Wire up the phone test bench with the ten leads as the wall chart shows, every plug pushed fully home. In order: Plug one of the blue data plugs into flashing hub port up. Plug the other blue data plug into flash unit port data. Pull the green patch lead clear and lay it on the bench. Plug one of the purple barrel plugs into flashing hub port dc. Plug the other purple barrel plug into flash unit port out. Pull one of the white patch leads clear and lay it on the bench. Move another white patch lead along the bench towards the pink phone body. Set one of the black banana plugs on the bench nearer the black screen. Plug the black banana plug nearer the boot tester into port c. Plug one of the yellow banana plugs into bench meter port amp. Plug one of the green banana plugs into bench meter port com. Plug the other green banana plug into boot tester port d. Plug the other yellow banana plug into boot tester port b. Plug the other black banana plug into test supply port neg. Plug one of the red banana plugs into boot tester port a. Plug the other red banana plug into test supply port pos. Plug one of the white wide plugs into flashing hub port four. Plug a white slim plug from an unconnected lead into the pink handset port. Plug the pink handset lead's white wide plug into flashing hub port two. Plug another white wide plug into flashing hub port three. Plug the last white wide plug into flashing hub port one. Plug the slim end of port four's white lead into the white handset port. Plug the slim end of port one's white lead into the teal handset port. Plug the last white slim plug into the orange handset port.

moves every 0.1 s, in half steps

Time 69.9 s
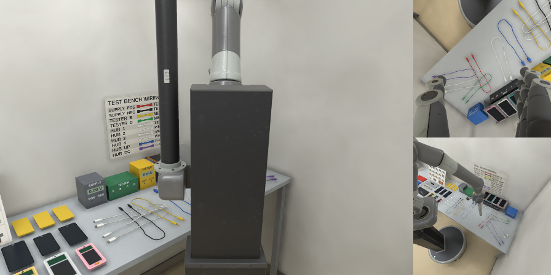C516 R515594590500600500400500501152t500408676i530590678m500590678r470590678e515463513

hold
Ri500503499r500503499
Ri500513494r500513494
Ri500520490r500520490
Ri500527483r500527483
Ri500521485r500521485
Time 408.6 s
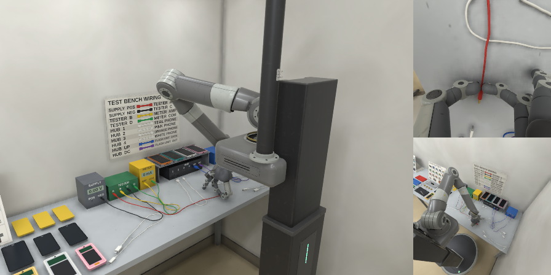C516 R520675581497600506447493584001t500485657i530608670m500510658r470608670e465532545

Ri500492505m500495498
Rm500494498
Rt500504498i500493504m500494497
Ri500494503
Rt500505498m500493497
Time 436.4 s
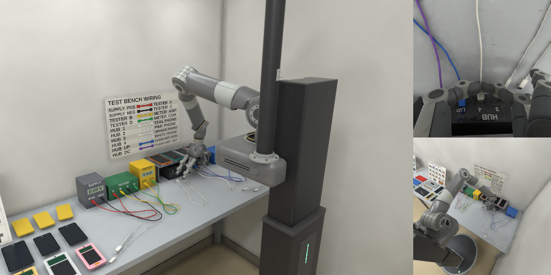C516 R486667638490599503426494433000t500487658i530607670m500506661r470607670e479529567

Rt500512492i500498501m500480486r500498501
Rt500513492i500498501m500479486r500498501
Ri500498501m500478485r500498501
Rt500514491i500498501m500478484r500498502
R499500502i500497501m500477484r500497502
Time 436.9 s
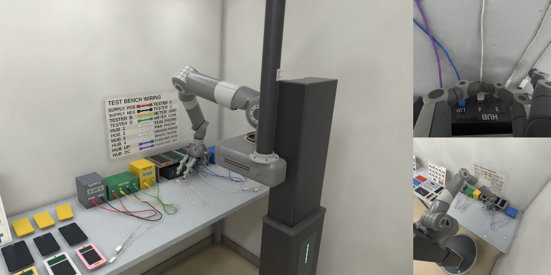C516 R486667638490599503426494433000t500487658i530604671m500506661r470605671e479529567

R498500506t500515491i500497502m500476483r500497502
R496502509498498501500t500515490i500497502m500476482r500497501
R496502509t500516489i500497502m500475481r500497501
R496502507i500496502m500474481r500496502
R497502503t500517489i500496502m500474480r500496502
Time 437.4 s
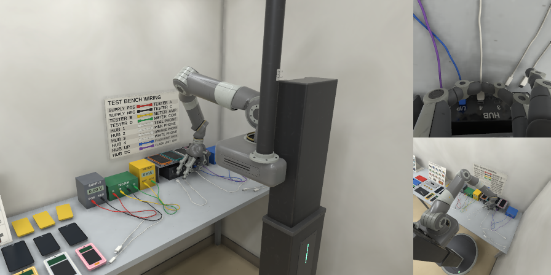C516 R485667640489599502426493433000t500487658i530599675m500506661r470599674e480531568

R498500501i500496502r500496502
hold
Ri500498501r500498501
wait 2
R498500501501502502500
R497500503
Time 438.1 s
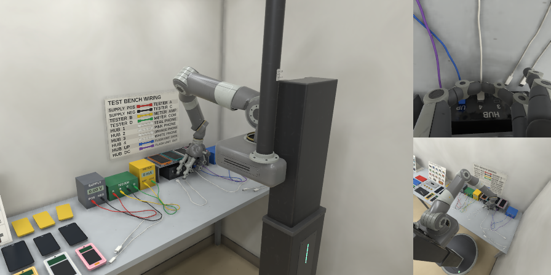C516 R485667640488599502426493433000t500487658i530596676m500506661r470595676e480531568

R497500503
R497502503
R497502503
R495500505
R490496506
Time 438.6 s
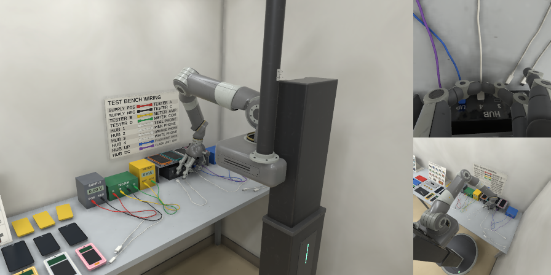C516 R484668641488599502426493433000t500487658i530596676m500506661r470595676e480531569

R487492509
R488492507500500500500
R490494508
hold
hold
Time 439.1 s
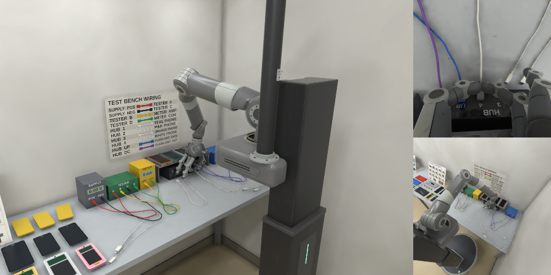C516 R484667641489599502426493434000t500487659i530596676m500506661r470595676e480531568

R487498509507492498500
R484498512514482495500
R480496513516480494500
R476494514516480494500
R473494516511488497500
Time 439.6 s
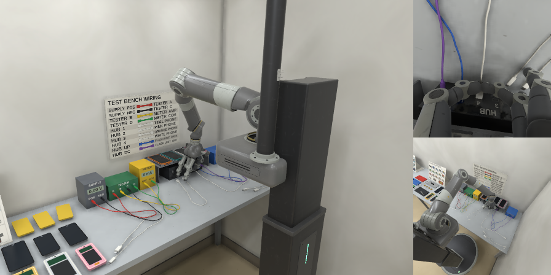C516 R483667642493599510435503424000t500487659i530596676m500506661r470595676e476532564

R474494514
R471494517
R470494519
hold
R470494519503496503500
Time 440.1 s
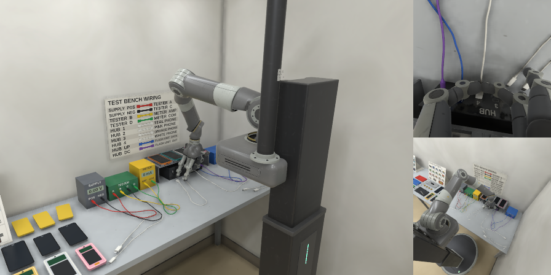C516 R483667642495599511436505424000t500487659i530596676m500506661r470595676e475533563

hold
hold
R466492520
R463492522
R463492523
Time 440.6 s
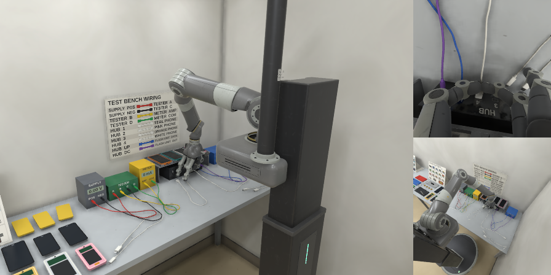C516 R483667642495599511436505424000t500487659i530596676m500506661r470595676e475532563

R461494523
hold
hold
R475492508t500515490i500502499m500477483r500502499
R487492495t500504495i500513493m500493492r500514493
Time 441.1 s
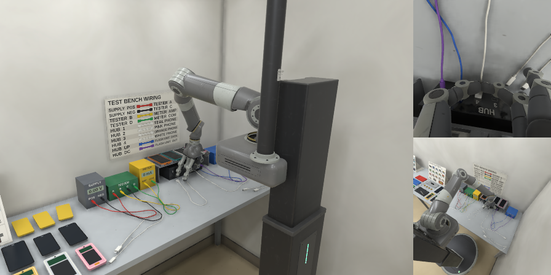C516 R483667642494599512435505424000t500486659i530597676m500506661r470597675e475532562

R491496494t500492499i500523486m500512497r500521487
R491496494t500487499i500518488m500519499r500524483
R493496496t500487499i500515489m500519502r500516489
R499494496t500490499i500510492r500509493
R505486489t500493500r500504497
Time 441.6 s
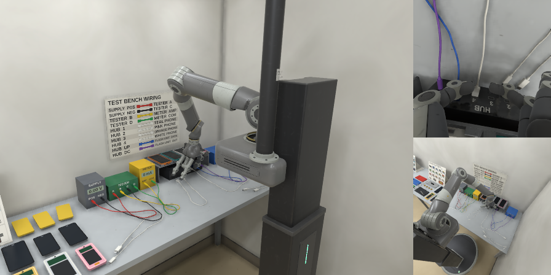C516 R482665640493599512437505423029t500472658i530623658m500524660r470623658e475530561

R507478479t500499500m500501500
R498480467496506499500t500502500
R482486458493510496500
R467496452485518494500
R457504452481524495500
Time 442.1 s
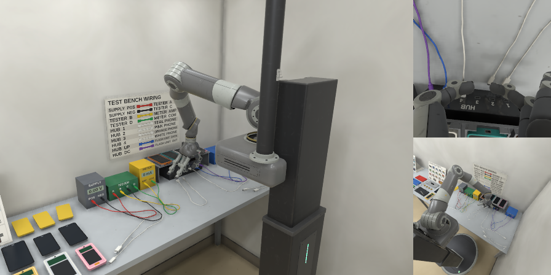C516 R477662629496600505429501430029t500473658i530624657m500525660r470625657e472525555

R462508463485518496500
R472510474490510497500
R485506486
hold
hold
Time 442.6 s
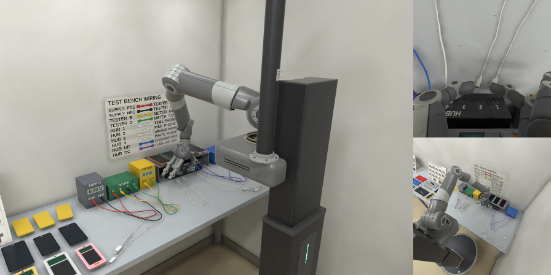C516 R472663624498600499424498435029t500473658i530624657m500525660r470625657e470527552

R500510500500498500500t500504500m500496500
R500524500m500495500
R502540501500496500500t500504500
R502546501500494500500t500499500m500499500
R500540500t500502499i500498502m500496498r500496503
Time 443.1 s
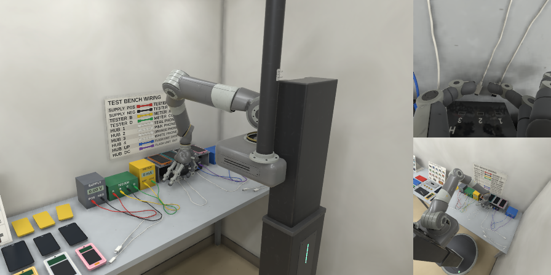C516 R472672625499600499426498432021t500476658i530624657m500520660r470624657e470533555

R500530500t500499500i500500499m500499500r500499500
R500516500t500501499i500499500m500497499r500499501
R500504500t500502500i500502498m500501501r500503498
Rt500501500i500503497m500499500r500501500
Rt500501501i500503497m500501501r500501499
Rt500501501i500505496m500501501
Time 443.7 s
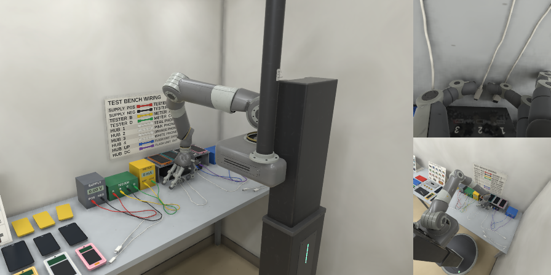C516 R472675625499600499426498432017t500477657i530620661m500518659r470624657e470536556

R501500498i500505496
Rt500504500i500505495m500496500
Rt500505500m500495500
Rm500495500
Rt500504500m500495500
